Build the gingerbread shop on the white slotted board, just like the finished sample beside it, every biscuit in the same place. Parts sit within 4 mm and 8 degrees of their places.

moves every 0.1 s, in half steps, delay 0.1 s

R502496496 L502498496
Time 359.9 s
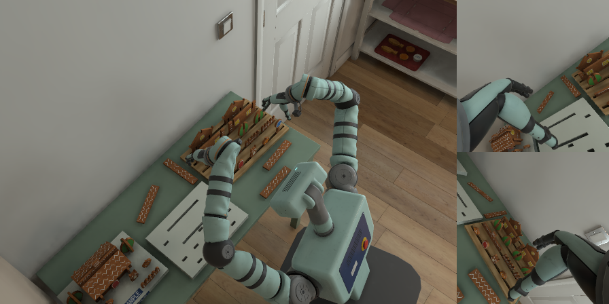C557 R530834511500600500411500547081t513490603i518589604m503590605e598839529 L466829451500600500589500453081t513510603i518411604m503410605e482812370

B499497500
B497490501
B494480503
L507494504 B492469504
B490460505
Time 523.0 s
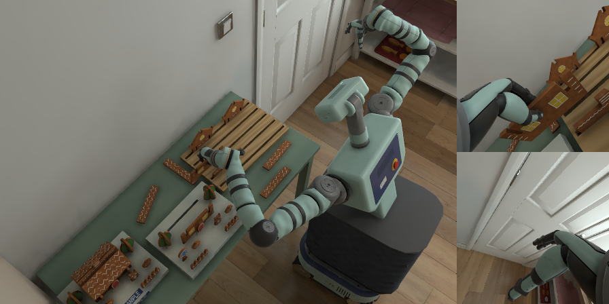C557 R615839610500600500458500591081t513490603i518589604m503590605e683841593 L463877485483598511574520436004t512469604i518453605m504452606e516844396

L456490403503498506500
L456488403503498506500e536518465
L456490403503498506500
L456492403503500506500m500504498
L458498406502500505500
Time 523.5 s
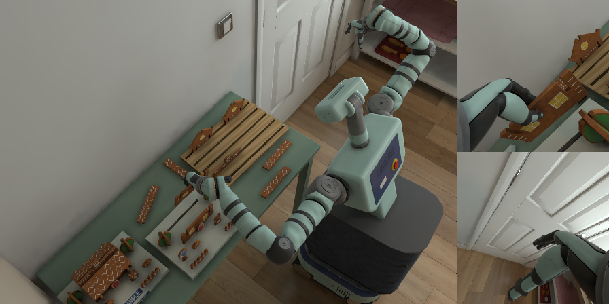C557 R615839610500600500458500591081t513490603i518589604m503590605e683841593 L450875458477596515573527438004t512469604i518453605m504452606e528848385

L469528430502498505500
L482556457
L492552480
L500536496499500502500
L503516499
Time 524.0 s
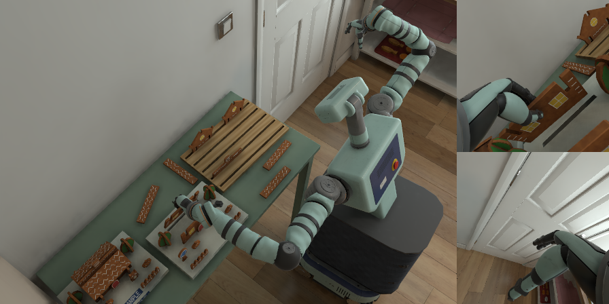C557 R614839610500600500458500591081t513490603i518589604m503590605e683841593 L442884442474595517573531439004t512469604i518453605m503452605e532850382

hold
hold
hold
hold
hold
L504496502
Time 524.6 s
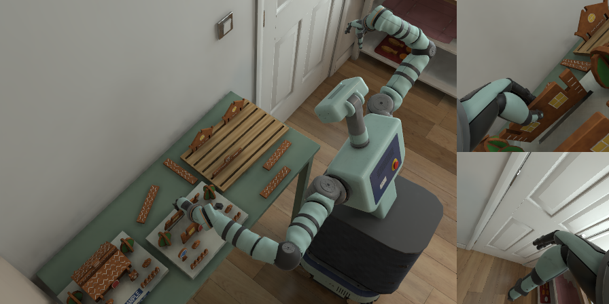C557 R614839610500600500458500591081t513490603i518589604m503590605e683841593 L442887441474595516572531438004t512469604i518453605m503452605e532850381

L504496505
hold
hold
hold
L505498498504498502500
L508502497508496506500e508510493
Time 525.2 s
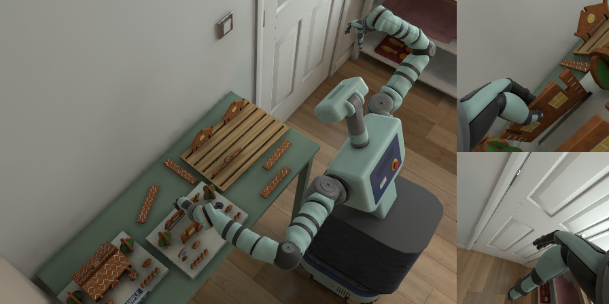C557 R614839610500600500458500591081t513490603i518589604m503590605e683841593 L442887442473595517573531439004t512469604i518453605m503452605e533850381

L508504497510496507500
L506504501
L505506503
L504506502
L504504502
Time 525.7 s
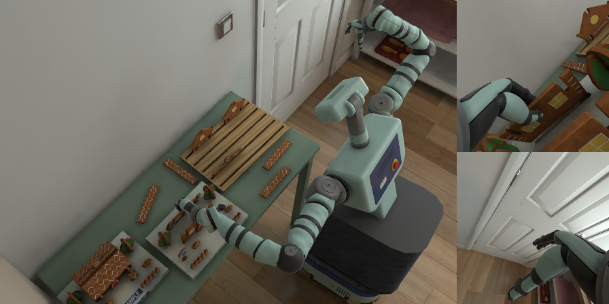C557 R615839610500600500458500591081t513490603i518589604m503590605e683841593 L443889442470593521573537442004t512469604i518453605m503452605e535852380

L504502500503500499500
L504500500
L503498499504500497500
L502500496505500496500
L503500495504500497500
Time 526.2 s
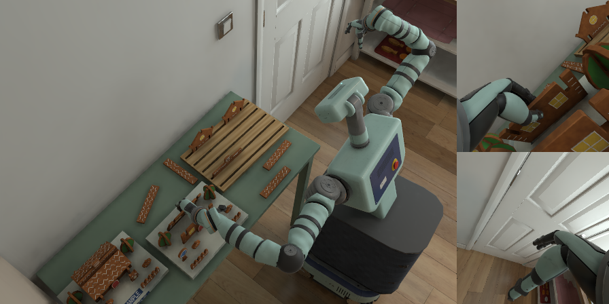C557 R614839610500600500458500591081t513490603i518589604m503590605e683841593 L444891443471593523573537443004t512469604i518453605m503452605e535852380

L505498496
L503496499497500496500
L497496505491498491500
L494496508487498486500
L491498509487500486500
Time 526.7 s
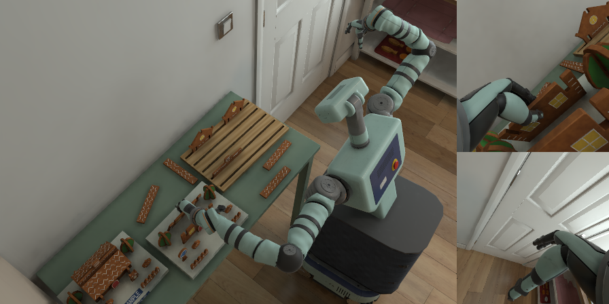C557 R615839610500600500458500591081t513490603i518589604m503590605e683841593 L443891443477595520576531442004t512469604i518454605m503452605e532850382

L491498509489502487500
L494498508489500487500i499506498m500505497
L495498506489500487500
L492498507489500487500
L492502507489500490500
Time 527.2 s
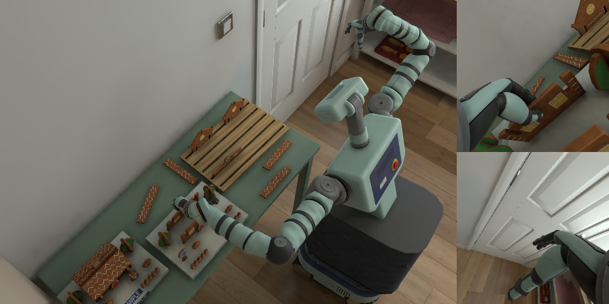C557 R614839610500600500458500591081t513490603i518589604m503590605e683841593 L441892444488599510578515439004t512469604i518453606m503453605e526849386

L495504504493500492500
L499502502496500495500
hold
hold
Lt501493498i500505499m501503499
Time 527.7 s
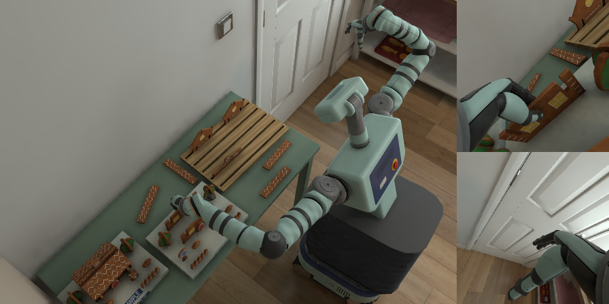C557 R614839610500600500458500591081t513490603i518589604m503590605e683841593 L440894445495600504579506439004t512469604i518453606m503453605e522848390

L502498501t500498500i500502500m500501500
Lt500501500i500499500m500499500
Lt500501500
Lt500502499i500498499m500498499
Lt500502500i500497500m500497500
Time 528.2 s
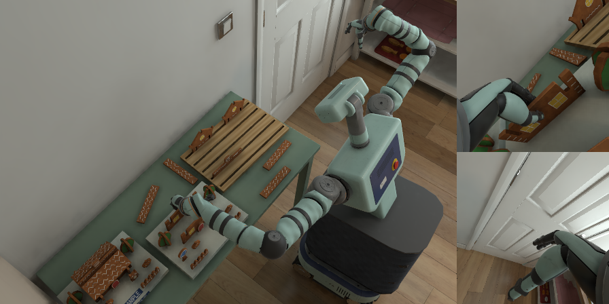C557 R614839610500600500458500591081t513490603i518589604m503590605e683841593 L440894446495600504579507439007t512471605i518452606m503451605e522848390

L503496499t500506500i500492500m500494500
hold
Lt501504500m500496500
hold
hold
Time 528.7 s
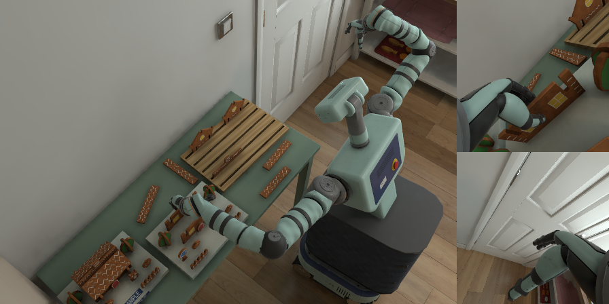C557 R614839610500600500458500591081t513490603i518589604m503590605e683841593 L440894445495600504579507439020t513477605i518444606m503445605e522848390

hold
L503494499
L503482499
L502464501
L503436504
L504416513
L507414538498500499500
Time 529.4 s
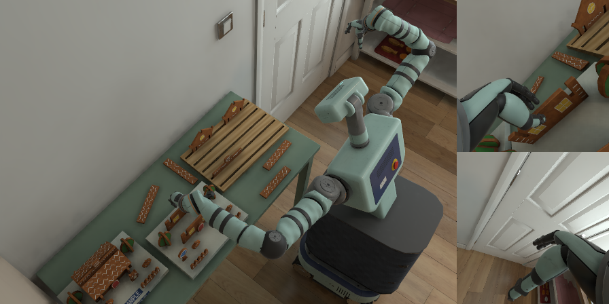C557 R614839610500600500458500591081t513490603i518589604m503590605e683841593 L440886446495600504579507439020t513477604i518444606m503445605e522847390

L514424564499502497500
L517448585499502497500
L519470598498502499500
L523482604498504499500e465478554
L522486606
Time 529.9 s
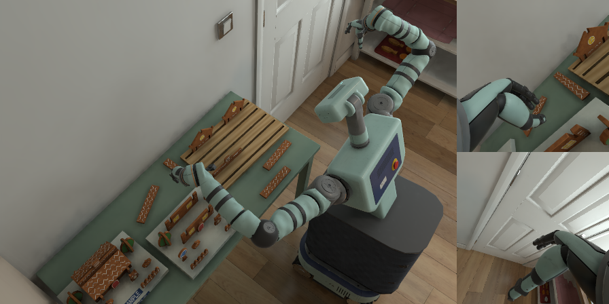C557 R614839610500600500458500591081t513490603i518589604m503590605e683841593 L444869468497600503578504437020t513477605i518444606m503445605e513842402

L523486604498502499500
L523488604498504499500
L522488606
L522488606501502498500
L523488604499504497500
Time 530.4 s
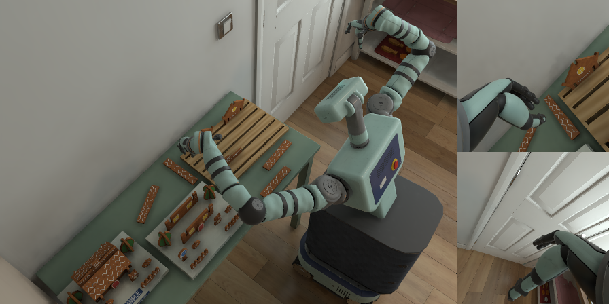C557 R615839610500600500458500591081t513490603i518589604m503590605e683841593 L449867497498600501576502435020t513477605i518444606m503445605e504836421

L521492603e483482588
L522502601500502500500e490482589
L520514596500502500500
L516542574500502500500
L510564546
